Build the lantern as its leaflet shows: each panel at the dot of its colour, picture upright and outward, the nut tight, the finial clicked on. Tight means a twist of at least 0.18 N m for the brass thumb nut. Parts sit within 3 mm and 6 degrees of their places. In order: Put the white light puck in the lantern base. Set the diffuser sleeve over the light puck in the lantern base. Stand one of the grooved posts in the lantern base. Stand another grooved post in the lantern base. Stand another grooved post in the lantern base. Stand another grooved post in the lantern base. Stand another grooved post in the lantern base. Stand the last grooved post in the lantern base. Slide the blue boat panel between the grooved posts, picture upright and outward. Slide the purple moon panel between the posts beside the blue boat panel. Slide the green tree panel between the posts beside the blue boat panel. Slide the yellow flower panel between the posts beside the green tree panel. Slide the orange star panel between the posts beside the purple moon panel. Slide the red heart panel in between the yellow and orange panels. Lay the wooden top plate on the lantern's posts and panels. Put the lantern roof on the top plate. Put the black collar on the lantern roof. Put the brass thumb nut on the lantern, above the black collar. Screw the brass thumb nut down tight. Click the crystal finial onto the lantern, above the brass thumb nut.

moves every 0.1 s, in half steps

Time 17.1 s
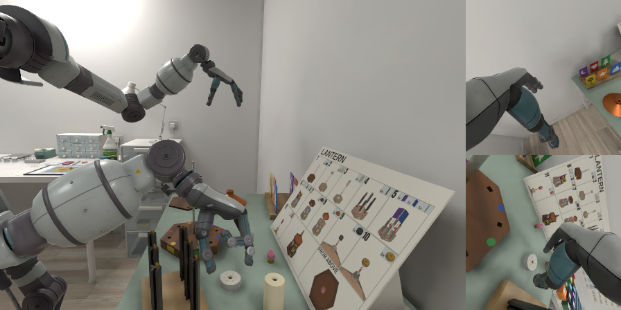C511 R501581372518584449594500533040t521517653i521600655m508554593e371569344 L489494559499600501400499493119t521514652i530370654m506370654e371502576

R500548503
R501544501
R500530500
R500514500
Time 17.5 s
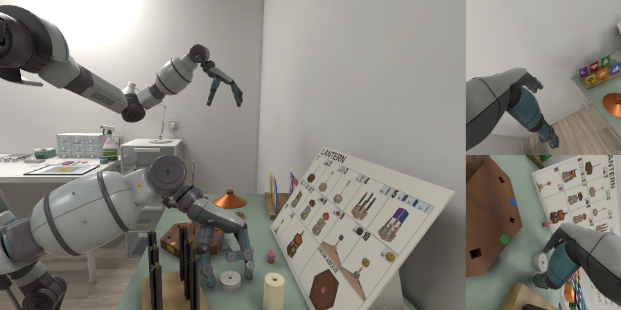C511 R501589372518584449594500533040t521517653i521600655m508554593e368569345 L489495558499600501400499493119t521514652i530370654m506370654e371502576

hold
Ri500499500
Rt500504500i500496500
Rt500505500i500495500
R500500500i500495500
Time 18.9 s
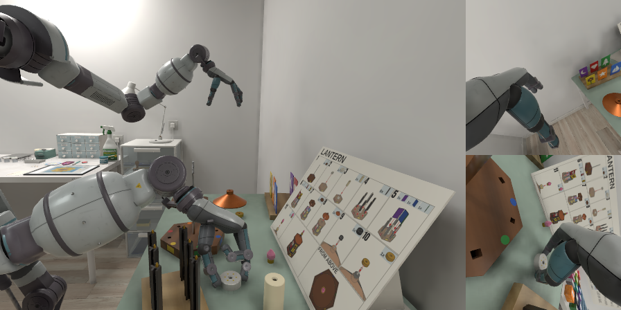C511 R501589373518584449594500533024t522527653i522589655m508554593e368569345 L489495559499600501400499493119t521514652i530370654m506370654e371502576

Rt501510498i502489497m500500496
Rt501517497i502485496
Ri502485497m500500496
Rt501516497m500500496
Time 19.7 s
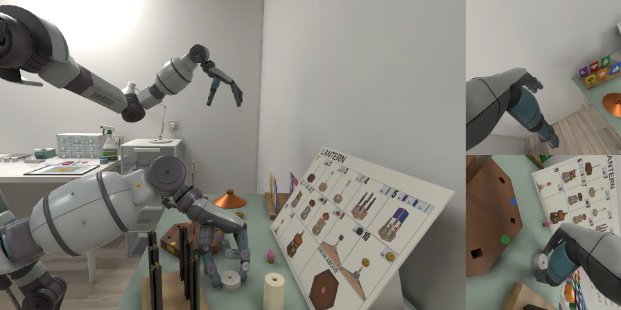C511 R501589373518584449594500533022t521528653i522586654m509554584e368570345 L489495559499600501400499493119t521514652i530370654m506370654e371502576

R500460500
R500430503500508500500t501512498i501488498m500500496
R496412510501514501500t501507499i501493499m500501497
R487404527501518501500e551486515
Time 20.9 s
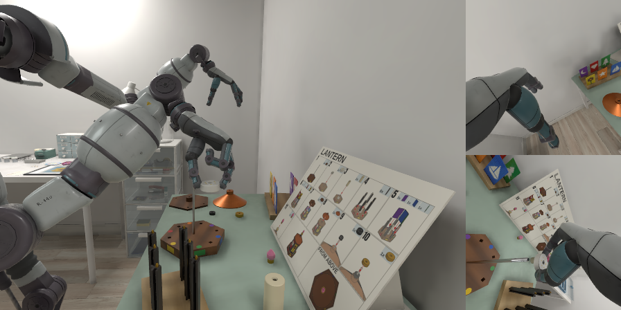C511 R488541394501584446600499501023t522528653i522586654m509556579e394562363 L489495559499600501400499493119t521514652i530370654m506370654e371502576

R467438558499518501500e505494630
R464446560499516501500e480496657
R460450568499516501500e466488665
R458460566497516503500e463482643
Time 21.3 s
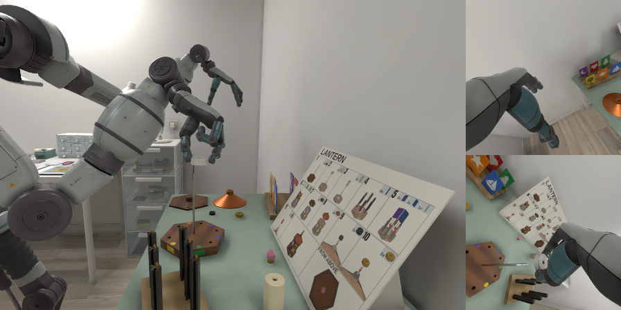C511 R481530404495585447600499490023t521528653i522587655m509556579e392560393 L489495558499600501400499493119t521514652i530370654m506370654e371502576

R470486549497514503500e471488587
R483508528e480498537
R493512510497504500500t502514497i502485497
Rt502513497i502487497
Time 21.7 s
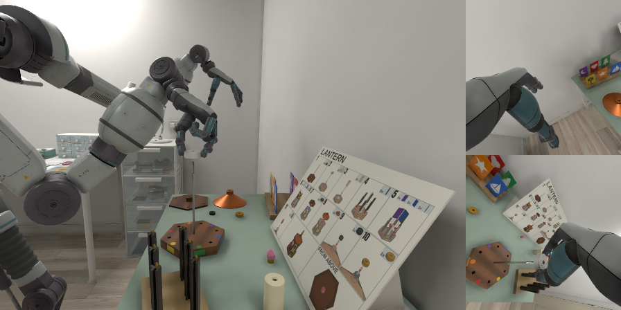C511 R476528413490584446598500482023t522528653i522587655m509556579e387559404 L489495559499600501400499493119t521514652i530370654m506370654e371502576

Rt501508499i501492499
Rt501506499i501494499
Rt500506499
hold
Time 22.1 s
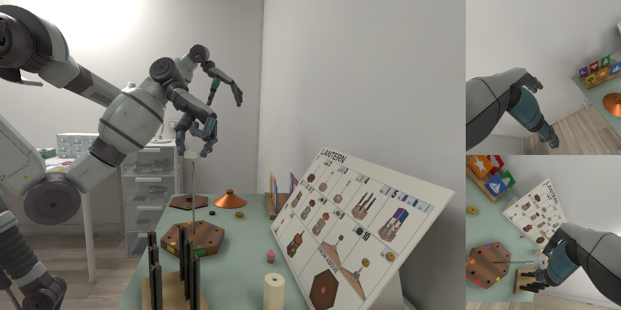C511 R476528414490584446598500482023t522528653i522587655m509556579e387559404 L489495559499600501400499493119t521514652i530370654m506370654e371502576

R501506501
R500512503501498499500e497506486
R499516501e499508479
R500512500e500506483
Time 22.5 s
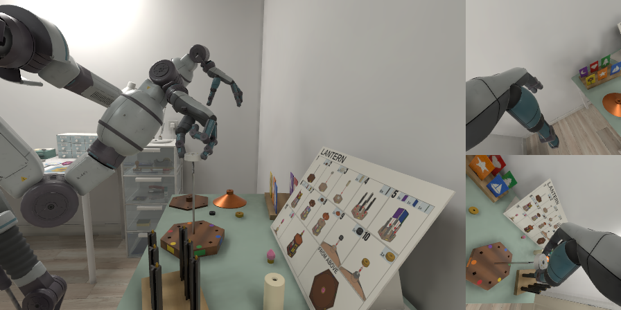C511 R476530414491584446599499483023t522528653i522587655m509556579e387560402 L489495559499600501400499493119t521514652i530370654m506370654e371502576

R500512500e499504490
R500512500e497504489
R500512500e497504489
hold
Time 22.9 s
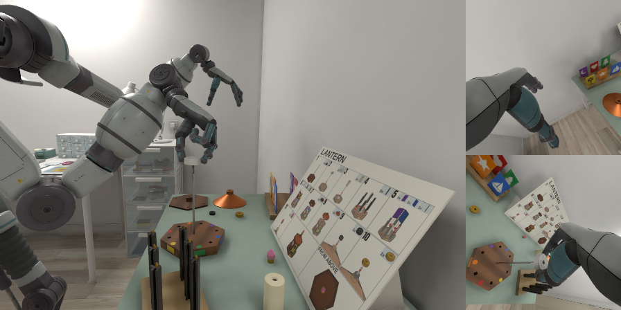C511 R476532414491584447599499483023t522528653i522587655m509556579e387561400 L489495558499600501400499493119t521514652i530370654m506370654e371502576

hold
hold
R500526500e496510476
R501554501e493518450
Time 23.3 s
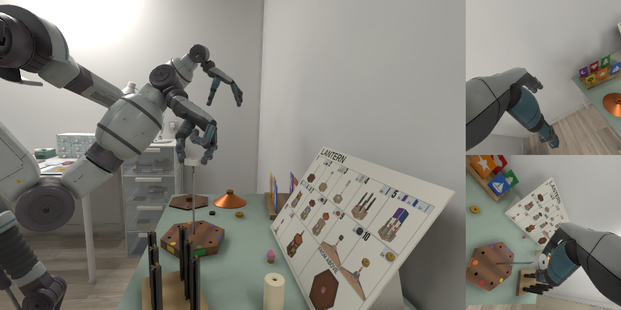C511 R476534414492584447599499483023t521528653i522587655m509556579e387561398 L489495559499600501400500493119t521514652i530370654m506370654e371502576

R500576500t502507499i501492498e492520432
R501576501e495516429
R501580501t502509499i501491498e496514428
R501580501t502511498i501490498e488514445
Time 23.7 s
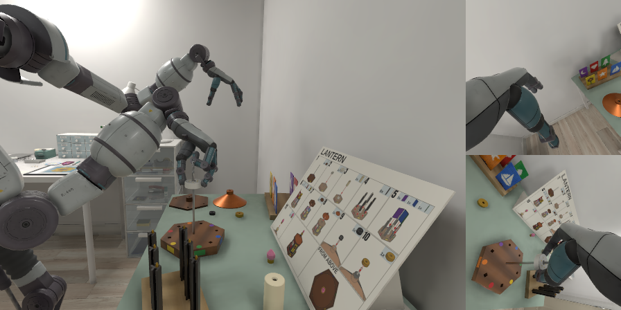C511 R476551414491584446599499483024t521527653i522587654m509556579e385565383 L489494558499600501400499493119t521514652i530370654m506370654e371502576

R501580501t502513498i501488498e472516466
R499580501t502514497i502487497e462516481
R499580501t502516497i502485497e461516486
R500578500501498499500t502511498i501490498e465514487
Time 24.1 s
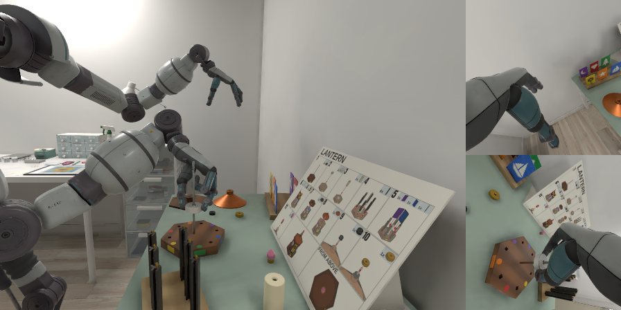C511 R476567414491584446599500483023t521528653i522587654m509556579e379568378 L489494558499600501400500493119t521514652i530370654m506370654e371502576

R501572501t502512498i502488498e469512488
R499564501t501511498i501490498e476510490
R499548501t501509499i501492499
R500532500t501506499i501494499
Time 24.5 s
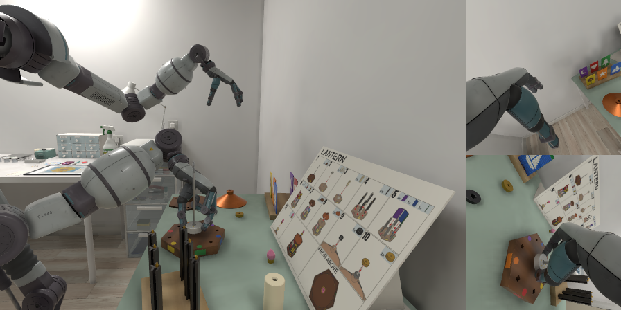C511 R475581414491584447599500483023t522528653i522587655m509556579e374570376 L489495558499600501400499493119t521514652i530370654m506370654e371502576

R500514500
R500504500
Rt501507499i501493499
Rt501509498i501491498
R500502500t501507499i501492499
Rt500502500i500498500
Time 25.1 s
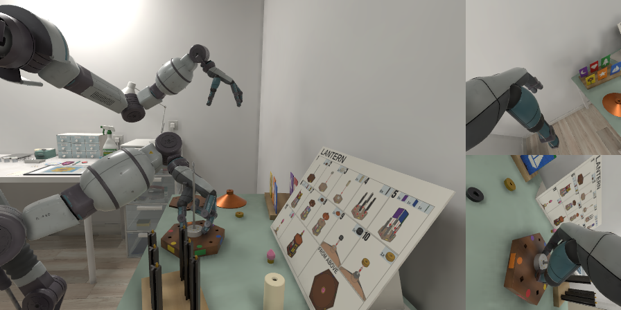C511 R476582414492584447599499484024t521527653i522587655m509556579e373570376 L489495558499600501400499493119t521514652i530370654m506370654e371502576

Rt500499500i500501500
hold
Rt500499500i500501500
Ri500501500
Rt501497500i500504500
Rt500492500i499509500m500499504
Rt500488500i499513500m500500507
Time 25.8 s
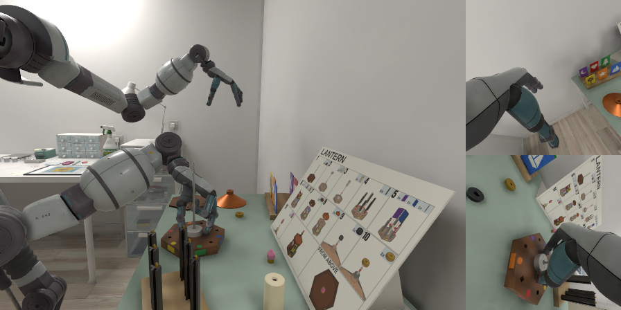C511 R476583414492584447599499484033t521521653i521595655m509555581e373570376 L489495558499600501400499493119t521514652i530370654m506370654e371502576

Rt501488500i500512499m500500507
Rt501491500i500505500m500500508
Ri500499500m500500507
R500496503t501498500i500497500m500499505
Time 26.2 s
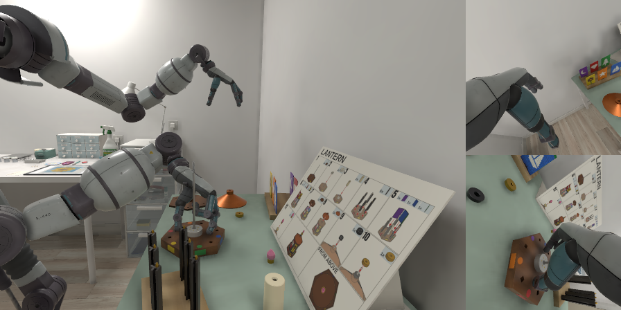C511 R476583414492584447599500484047t521511653i521602655m509555589e373570376 L489495559499600501400499493119t521514652i530370654m506370654e371502576

R503480511t500502500i500497500m500500504
R508460523500500500500t500503500m500500503
R524446530500498500500t500506500i500496500m500500501e548480520
R544444527500494500500t500506500i500495500e568474512
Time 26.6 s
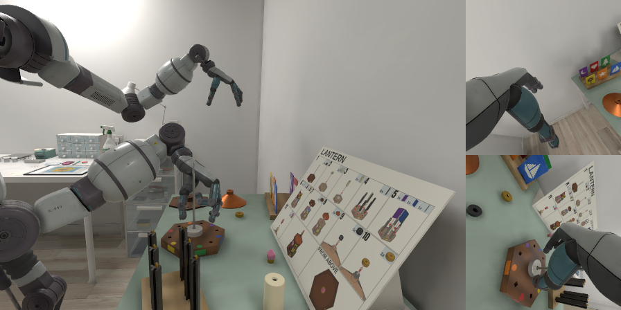C511 R479574419492584446599499485041t522515653i521597654m509554593e378568379 L489494559499600501400500493119t521514652i530370654m506370654e371502576

R571448515500490500500e585466495
R588456501500488500500t500505500e584464488
R596458481500486500500e574464484
R591458467501484501500t499501500i500498500e560470478
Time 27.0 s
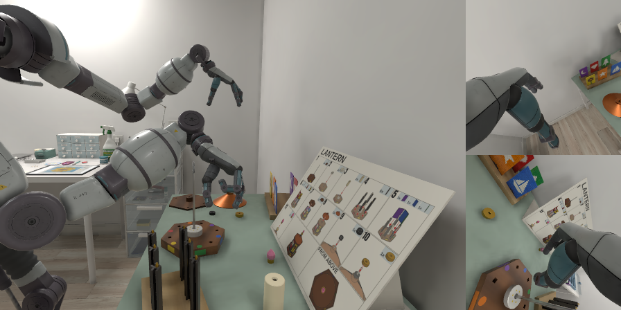C511 R497565418496584445600500494034t522520653i521595654m509554593e395561377 L489495558499600501400499493119t521514652i530370654m506370654e371502576

R577452447503484500500t500505500i501492500m500500498e548476464
R564448431501484499500t500501500i500499500m499500500e539480451
R553448417501484499500t500501500i500502500e529484441
R543450413501484499500m500500501e523484435
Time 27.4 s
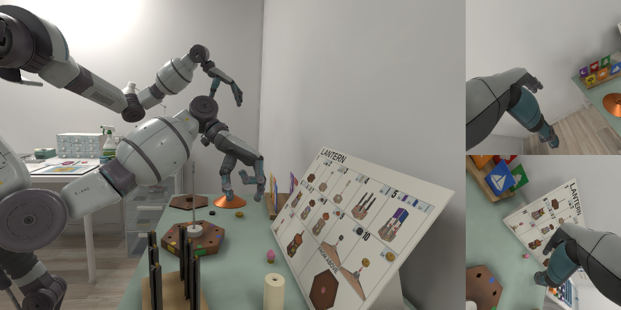C511 R510554403502584446600500505031t521522653i522593655m508554593e404556368 L489495559499600501400500493119t521514652i530370654m506370654e371502576

R535448410501486499500
R529448407500486500500e519478417
R523452404500486500500e516478408
R521458401500486500500
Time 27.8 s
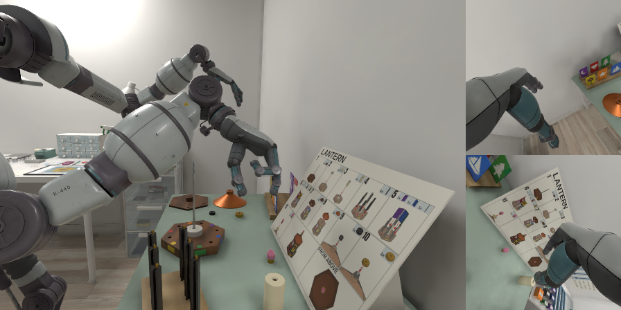C511 R516544384508584446599500515032t521522653i522594655m509554593e407552352 L489495559500600500400500493119t521514652i530370654m506370654e371502576

R516488403501486501500
R515520404500484500500
R512552407500484500500
R509566412500486500500
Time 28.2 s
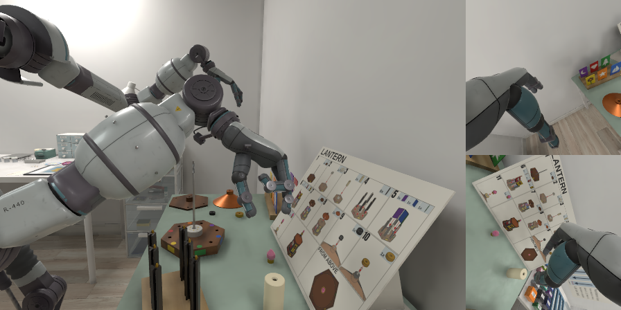C511 R519549364514584447596501526032t521522653i522594655m509554593e402552336 L489495559499600500400500493119t521514652i530370654m506370654e371502576

R509572421501488499500
R509572432501488499500
R505566456500490500500
R502554479
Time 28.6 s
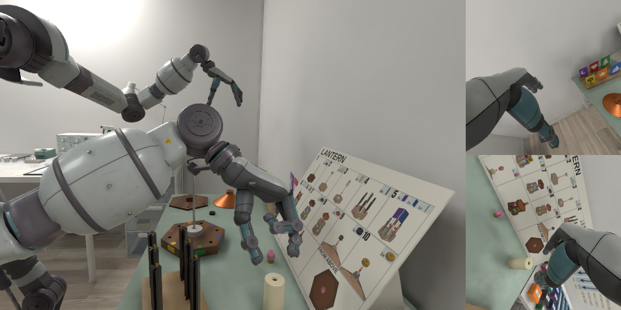C511 R520563352517584449594501533032t521522653i522594655m509554593e392553325 L489494558500600501400500493119t521514652i530370654m506370654e371502576

R500532494
hold
R500500500
hold
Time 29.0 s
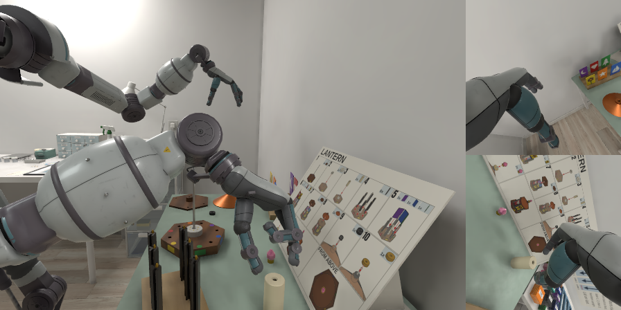C511 R520565352518584449594501534032t521522653i522594655m509554593e391554324 L489495559499600501400499493119t521514652i530370654m506370654e371502576

R500504500
R500524500
R499546499
R497556500499500499500
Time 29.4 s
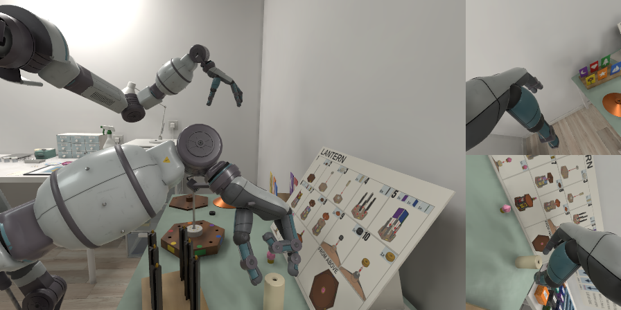C511 R520572351518584449594501533032t521522653i522594655m509554593e389555325 L489495559499600501400499493119t521514652i530370654m506370654e371502576

R500548500
R500530500
hold
hold
Rt500502500i500499500
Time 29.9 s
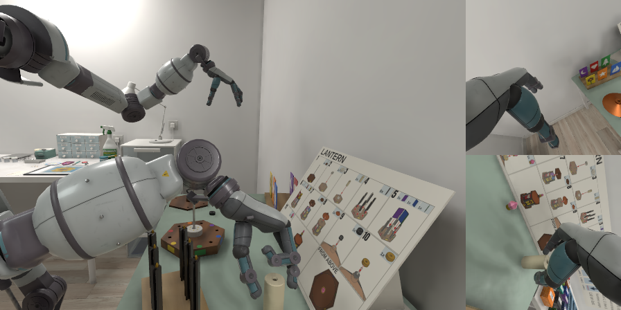C511 R520577352518584448594500533032t521522653i522594655m509554593e387557325 L489495558499600501400499493119t521514652i530370654m506370654e371502576

Rt500505500i500495500
Rt500505500
Rt500504500i500495500
Rt500504500i500495500
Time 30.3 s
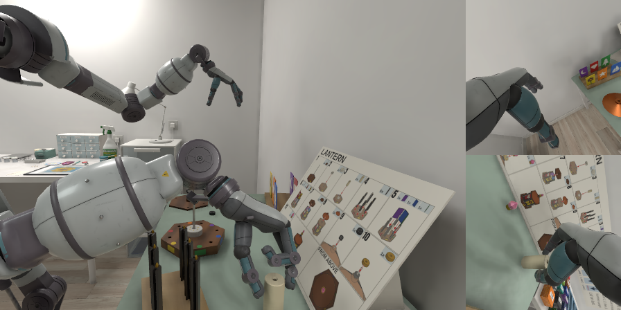C511 R520577352518584448594500534024t521527653i522589655m509554593e386557325 L489495558499600501400499493119t521514652i530370654m506370654e371502576

Ri501495500
Rt500504500i501495500
Rt500504500i501495500
Rt500504500i500499500
Rt500504499i500495499m500500499
Rt501510497i501489497m500500496
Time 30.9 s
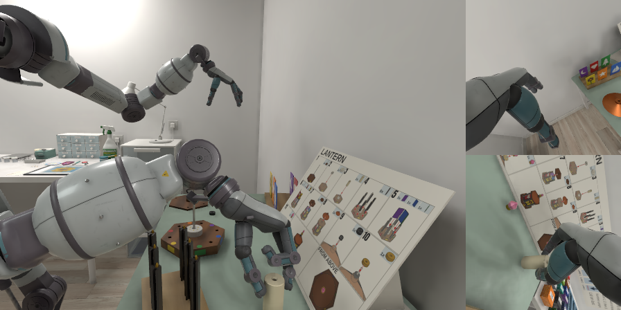C511 R520577352518584448594500534018t521531653i523584655m509554593e386557325 L489495558499600501400499493119t521514652i530370654m506370654e371502576

Rt501515496i502484496
Rm500500496
Rt501515497i502484496m500500496
Rm500500496
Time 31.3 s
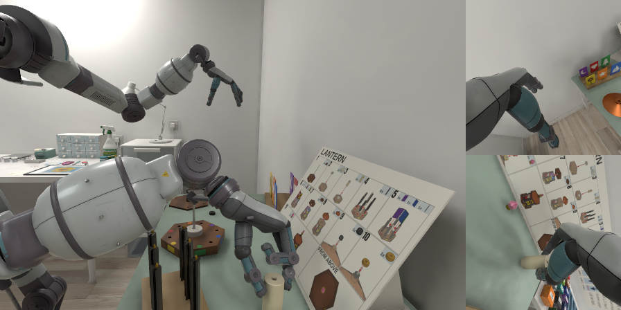C511 R520577352518584448594500534016t521532653i523582654m509554587e386557325 L489495558499600501400499493119t521514652i530370654m506370654e371502576

Ri502485496m500500496
hold
R499496501m500500496
R496476507
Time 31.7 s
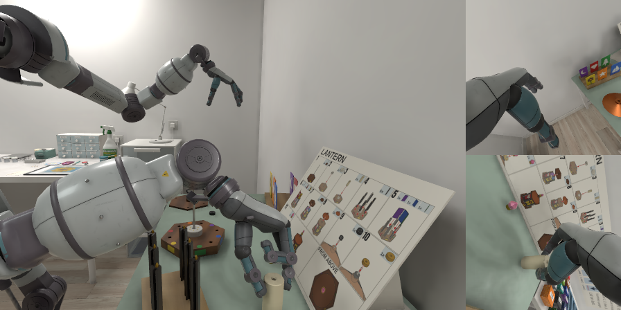C511 R520577352518584448594500534016t521532653i523582654m509554583e386557325 L489495558499600501400499493119t521514652i530370654m506370654e371502576

R489452517500502500500m500500497
R474436537500504500500m500501498
R460432556500508500500
R451430567500510500500e515504533
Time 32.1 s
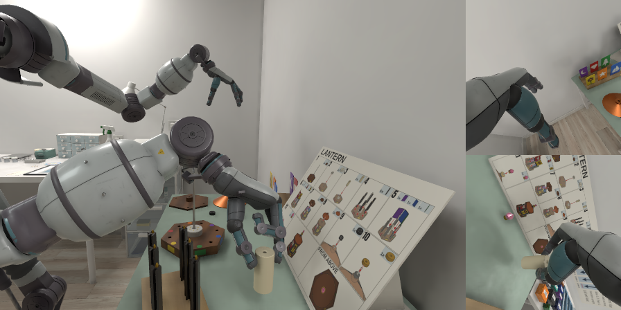C511 R515565359517584448595499531017t521532653i523582654m509555580e388557328 L489495558499600501400499493119t521514652i530370654m506370654e371502576

R450430572500510500500
R451430570499508501500
R450432572500508503500
R450430572500510503500
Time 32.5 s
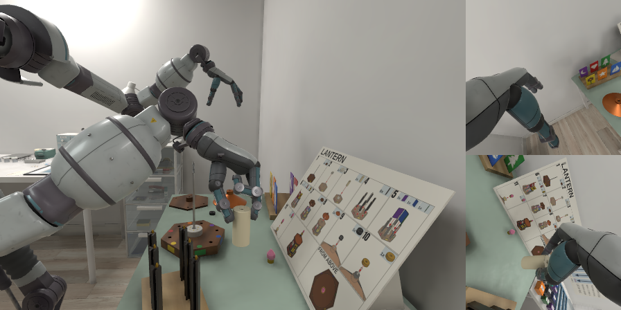C511 R505551373515584447597499526017t521532653i523582654m509555579e392558336 L489495558499600501400499493119t521514652i530370654m506370654e371502576

R450430572500510503500
R450432572499510501500
R450430572499510501500
R448430573499510501500
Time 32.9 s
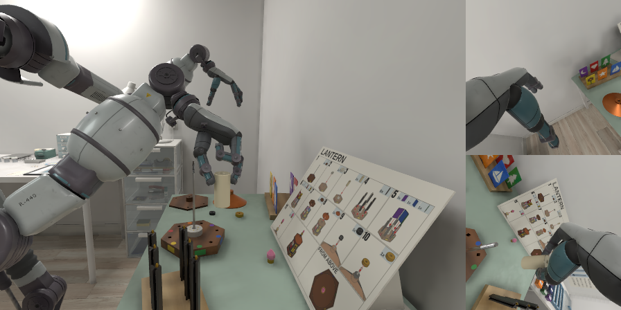C511 R494536388511584447598499519017t521532653i523582654m509555579e399557349 L489495558499600501400499493119t521514652i530370654m506370654e371502576

R450432572499510501500
R457442562499508501500e512502612
R464450552500506503500e479518653
R463456551500506503500e465516667
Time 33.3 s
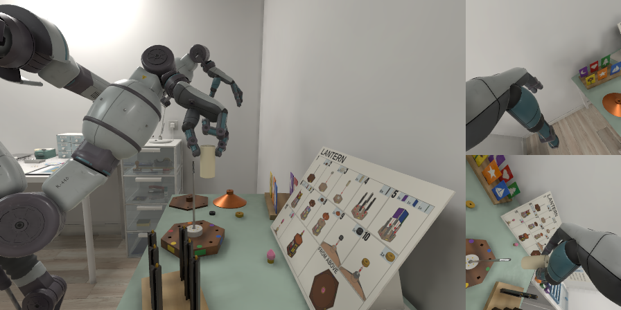C511 R485524400508584447599499514017t521532653i523582654m509555579e401558371 L489495558499600501400499493119t521514652i530370654m506370654e371502576

R457450556499508501500e463500665
R454448562496508501500e463488659
R461470552496506501500e468488607
R474500537497504500500t503516496m500501499
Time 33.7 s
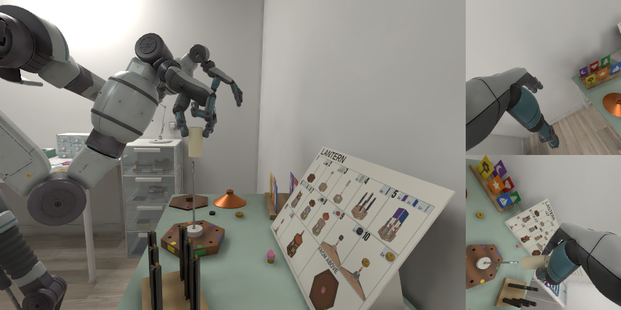C511 R477515412505584446600500510017t521532653i523582654m509555579e394557401 L489495559499600501400499493119t521514652i530370654m506370654e371502576

R490510515
hold
R500502500
R499502501499500501500
